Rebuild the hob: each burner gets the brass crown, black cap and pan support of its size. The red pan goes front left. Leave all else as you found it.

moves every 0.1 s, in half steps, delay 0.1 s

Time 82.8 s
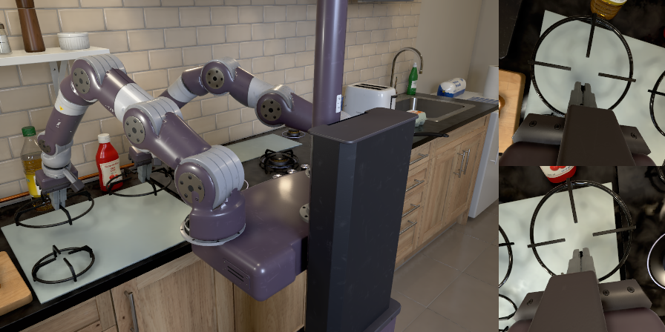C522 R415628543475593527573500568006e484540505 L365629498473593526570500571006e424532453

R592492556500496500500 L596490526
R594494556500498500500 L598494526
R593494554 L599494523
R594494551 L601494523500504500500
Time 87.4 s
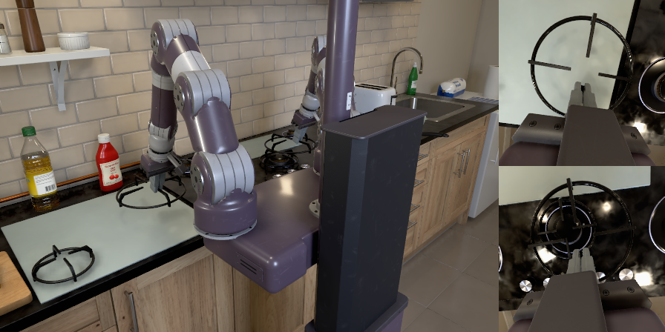C522 R549626626476593528574500567006e562532555 L430627519476593528575500566006e464516469

B500444497
B500440498
B501440498
R501492496 B501441497
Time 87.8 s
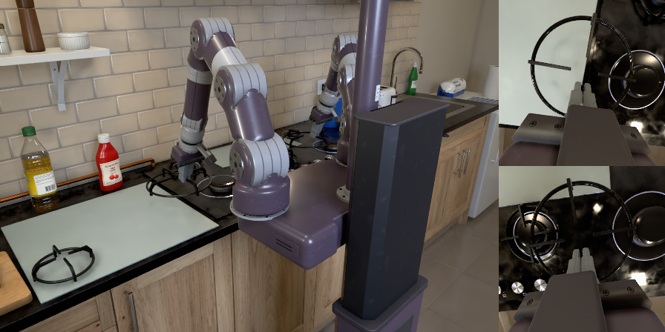C522 R569627643476593528575500566006e581532571 L449627537476593528575500566006e482516486

L497494497502500501500 B500444497
B500448497
B500455498
B500463498
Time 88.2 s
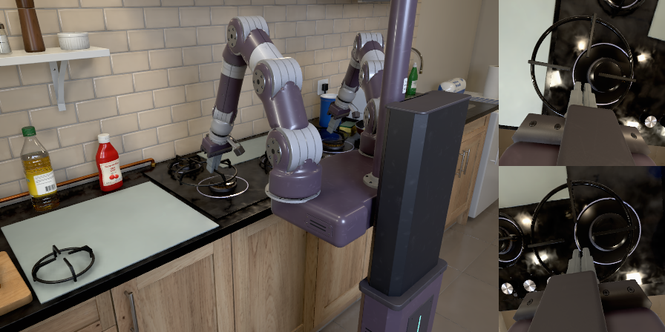C522 R590627660476593528576500566006e601531587 L469627555475593528576500565006e502516503

B500472499
B501482499
B500492500
hold
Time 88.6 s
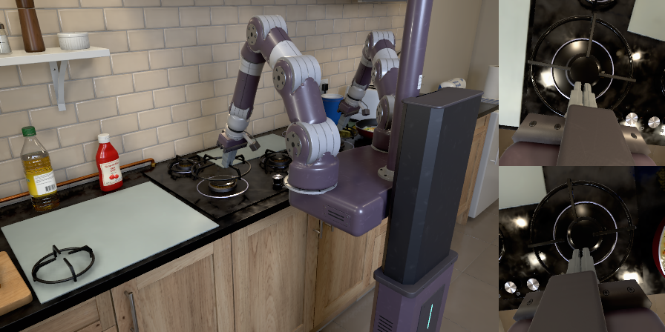C522 R601627669476593528576500565006e611531596 L480627564476593528576500565006e511516512

hold
hold
hold
L502494501
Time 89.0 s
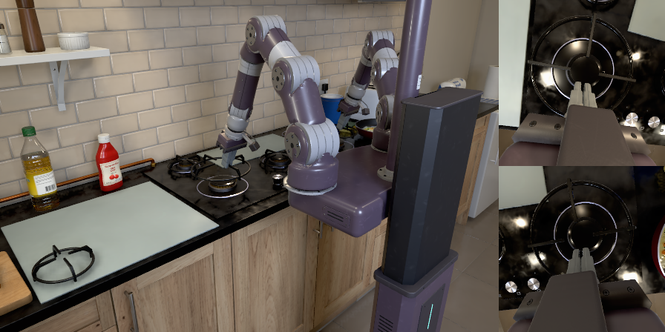C522 R600626668476593528576500565006e612531596 L479627563476593529576500565006e512516512

hold
hold
hold
L501494496
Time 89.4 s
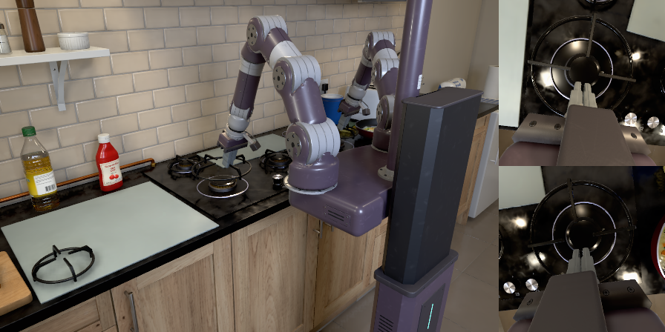C522 R601627669476593528576500565006e612531596 L480627564476593528576500565006e512516512

hold
L501494498
R501494498
R501494496
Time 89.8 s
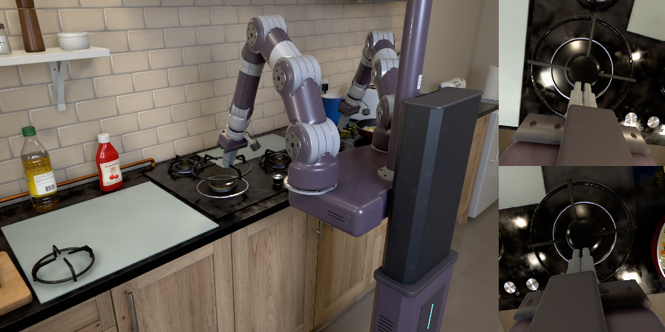C522 R601627669476593528576500565006e612531596 L480627564476593529576500565006e512516512

hold
hold
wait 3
R503516503 L499518498
R504540507 L500544500502498501500
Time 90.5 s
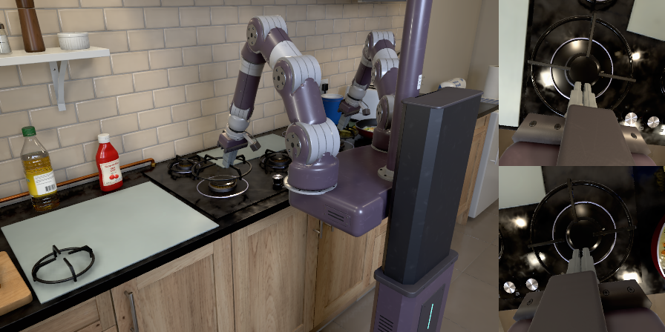C522 R601627668476593528576500565006e612531596 L480627564476593529576500565006e512516512

R504556507 L500558500
R502556501 L501558498
R501538496502498501500 L501540496
R499516496502498499518 L501518496500500500518
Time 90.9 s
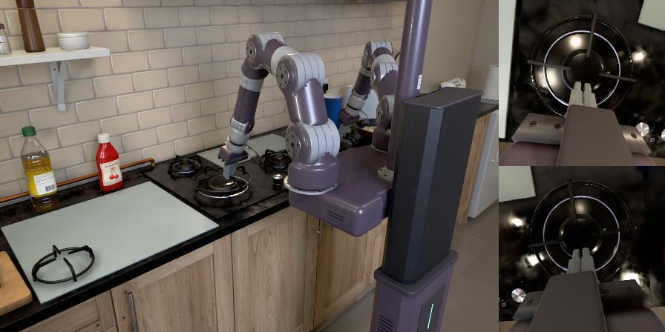C522 R602639670476593528576500565006e613540601 L480640565475593529576500565006e511528514

R501502496
hold
hold
hold
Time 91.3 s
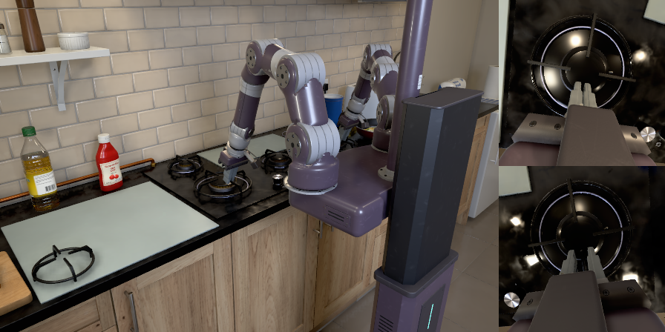C522 R602642670476593528575499566024e613542602 L480643564475593528576500565006e511530515

R499498498
R499496498 L499498496
R499486496 L499486496
R499474496 L495474491500498500500
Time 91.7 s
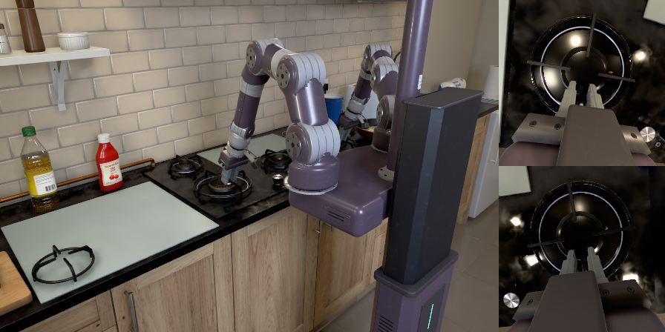C522 R602642670476593528575500566024e613542602 L480643564475593529576500565024e511530515

R499458496 L477472467500488500500
R499448496 L454478444500476500508
R499454496 L438486430500470500500
R499468496 L432492423500466500500
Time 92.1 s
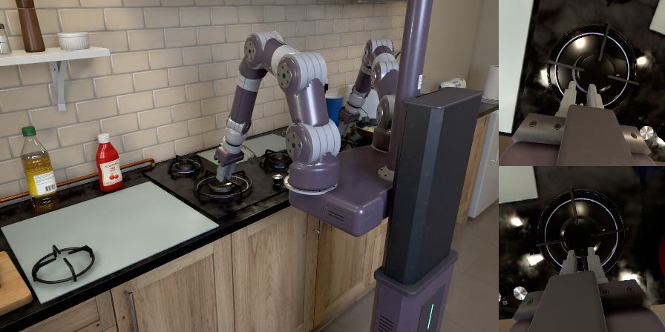C522 R602634670476593529575499566024e612537599 L474637558473593526569500572028e510525510

R499488498 L431494421500464500500
R502502499 L431494421500464500500
R501506498 L431494421498464501500
L431494421498464501500
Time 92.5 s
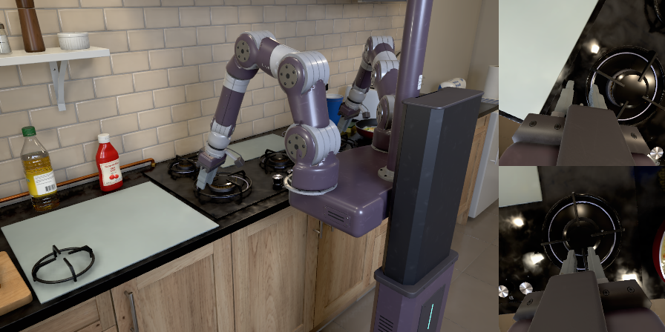C522 R602631670476593528575500566024e612536598 L459636541467593519548499588032e504524502

L431494421500464500500
Re499500498 L431494419500464500500e463498477
L431494419498464501500e462500475
R499498498 L428494418499464502500e464506474
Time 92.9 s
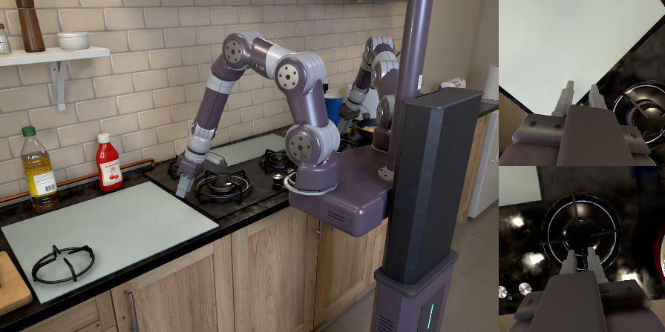C522 R602631670476593528575500566024e612536599 L444635524464593509522499597032e496524496

L428494416499464502500
L428492418498464501500
L430494417500466500500
L430494417501468502500
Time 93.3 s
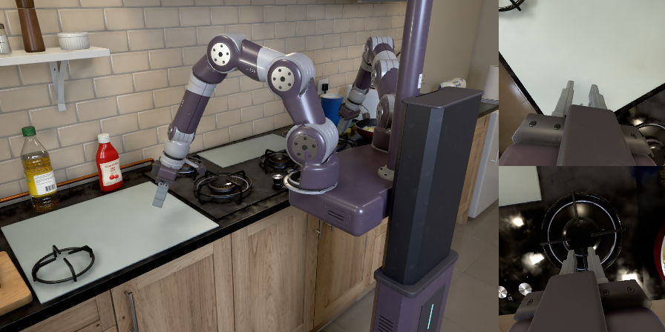C522 R602632670476593528575500566024e612536599 L429634506463593498495500600032e488525489

L430494415499468502500
L428492418498468501500
L430492417498470501500
L430494417499470502500
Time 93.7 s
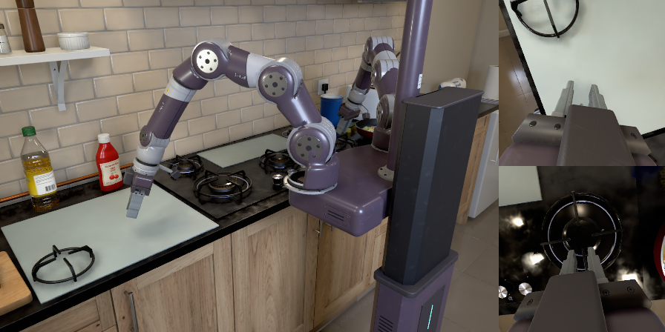C522 R602631670476593528575500566024e612536599 L414633489465593490471500596032e479528482

L430494417501472502500
L431492419500474500500
L437494426498476501500
L446496436499480502500
